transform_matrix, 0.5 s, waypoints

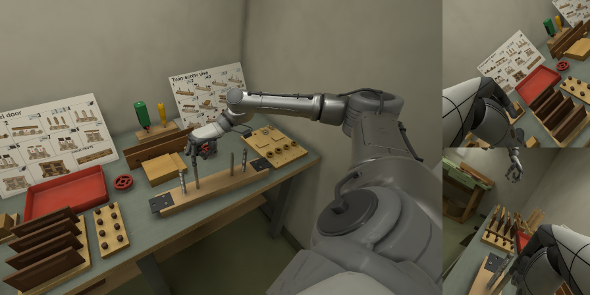R 566 -331 968, 4 34 -94, 36 87 33, 0, tips 22 48 87, 18 55 135, 6 47 80, -11 43 71. L 575 239 1117, 0 0 -100, -94 34 0, 8, tips 17 -33 123, 18 -68 123, 6 -47 80, -11 -43 71. Base. Head -41 40. Camera 119 -56 1474, 58 -50 -65, -65 -76 0
right matrix: -0.933 0.358 0.043 0.566 0.350 0.872 0.341 -0.331 0.085 0.333 -0.939 0.968; gripper: 0.000; thumb: 0.022 0.048 0.087; index: 0.018 0.055 0.135; middle: 0.006 0.047 0.080; ring: -0.011 0.043 0.071
left matrix: -0.344 -0.939 -0.002 0.575 -0.939 0.344 0.000 0.239 0.001 0.002 -1.000 1.117; gripper: 0.008; thumb: 0.017 -0.033 0.123; index: 0.018 -0.068 0.123; middle: 0.006 -0.047 0.080; ring: -0.011 -0.043 0.071
base: 0.000 0.000 0.000
head: -0.711 0.701

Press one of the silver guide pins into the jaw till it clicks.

right matrix: -0.933 0.358 0.042 0.566 0.350 0.873 0.340 -0.331 0.085 0.332 -0.940 0.953; thumb: 0.023 0.048 0.087; index: 0.018 0.051 0.134
left matrix: -0.344 -0.939 -0.001 0.575 -0.939 0.344 0.001 0.239 -0.001 0.002 -1.000 1.117
head: -0.708 0.701
